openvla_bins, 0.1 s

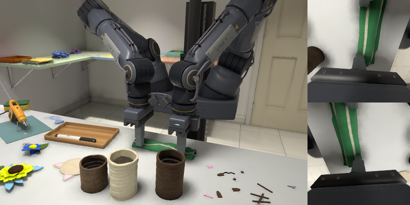R -44 123 714, -1 95 32, -40 29 -87, 0. L 80 141 663, -1 95 32, 40 -29 87, 0. Base. Camera 1105, 1 -95 -32

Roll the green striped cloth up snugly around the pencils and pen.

128 124 127 128 128 128 0 128 124 127 128 128 128 0 128 128 128
